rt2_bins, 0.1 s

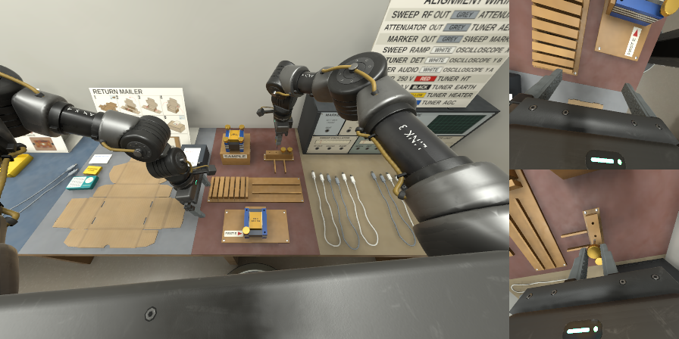R 668 -153 130, 1 0 -100, 100 -5 1, 24. L 404 151 123, -2 -21 -98, -100 8 0, 110. Base. Head -4 54. Camera 123 -5 668, 58 -5 -81, -8 -100 0

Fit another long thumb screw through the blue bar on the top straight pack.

0 117 130 128 128 128 161 225 128 128 128 128 128 128 0 128 128 128 128 128
